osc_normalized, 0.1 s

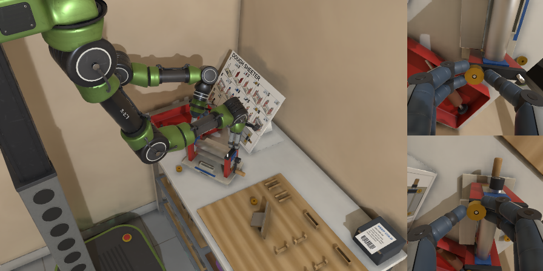R 607 -154 150, -1 0 -100, -82 -58 0, 20, tips 0 -19 145, 12 16 146, -12 19 147. L 531 5 151, 1 0 -100, -90 -44 -1, 20, tips 0 20 144, 12 -16 145, -12 -18 146. Base. Camera -94 -996 1223, 39 61 -69, 84 -55 0

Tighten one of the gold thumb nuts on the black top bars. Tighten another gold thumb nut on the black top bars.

[-0.003, 0.004, 0.001, 0.002, 0.001, 0.318, 0.60, 0.000, -0.011, 0.001, 0.000, 0.011, 0.001, 0.000, 0.011, 0.000, 0.000, -0.002, -0.002, 0.002, -0.005, 0.314, 0.60, 0.000, 0.010, 0.001, 0.000, -0.011, 0.001, 0.000, -0.011, 0.001, 0.000, 0.000, 0.000]
